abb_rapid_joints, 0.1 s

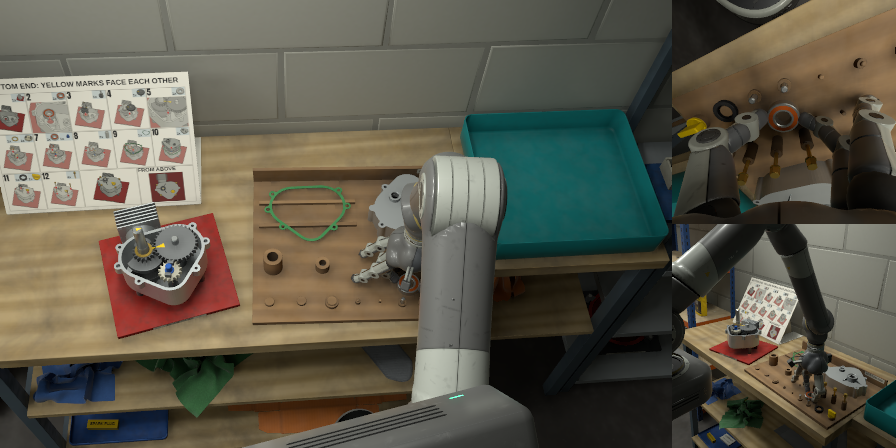R joints 13 44 -2 109 -6 32 -82, 553 -131 35, 0 -1 -100, 53 85 -1, 41, tips 0 -34 175, 30 103 173, 0 30 177, -30 108 170. Torso joints 865. Base. Camera -160 240 1441, 52 -15 -84, -21 -98 4
MoveAbsJ [13.1,43.8,-1.9,109.0,-6.1,31.6,-82.1], vmax, fine, tool0;
g_MoveTo 40.5;
Set_thumb [0.0,-34.1,175.4];
Set_index [30.3,103.4,173.1];
Set_middle [0.0,29.7,177.0];
Set_ring [-30.3,107.7,169.8];
Set_torso [865.4];
Set_base [0.0,0.0,0.0];

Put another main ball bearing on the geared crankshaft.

MoveAbsJ [13.3,43.4,-1.8,109.2,-6.1,31.9,-82.3], vmax, fine, tool0;
g_MoveTo 25.6;
Set_thumb [0.0,-20.2,171.8];
Set_index [30.3,108.2,170.0];
Set_middle [0.0,9.7,170.9];
Set_ring [-30.3,100.0,174.1];
